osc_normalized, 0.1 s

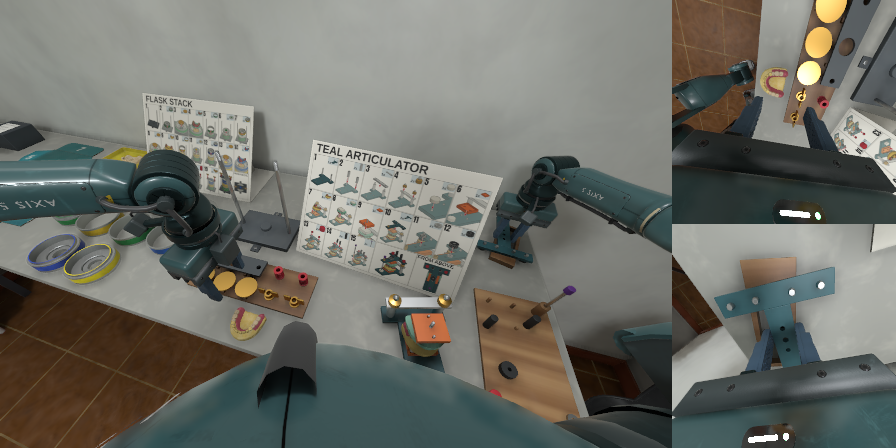R 485 -533 28, 0 0 -100, 53 85 0, 31. L 367 150 153, 1 0 -100, 90 -43 1, 58. Base. Head -8 46. Camera 109 -11 534, 69 -10 -72, -14 -99 0

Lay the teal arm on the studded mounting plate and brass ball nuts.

[0.000, 0.000, 0.075, 0.000, 0.000, 0.000, 1.00, 0.000, 0.000, 0.000, 0.000, 0.000, 0.000, -0.05, 0.000, 0.000, 0.000, 0.000, 0.000]
